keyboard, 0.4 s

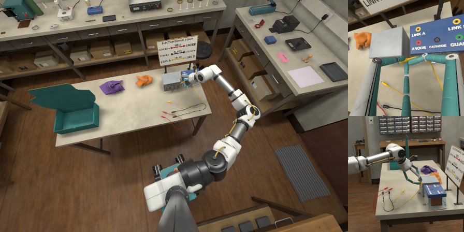R 81 877 708, -39 79 47, 81 54 -23, 10, tips 0 -8 199, 12 6 167, -9 8 201. Base. Camera 1820, 0 92 40, 100 0 0

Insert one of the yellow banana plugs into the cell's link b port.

> d39 r20 w39 i19 q14 l12 x10
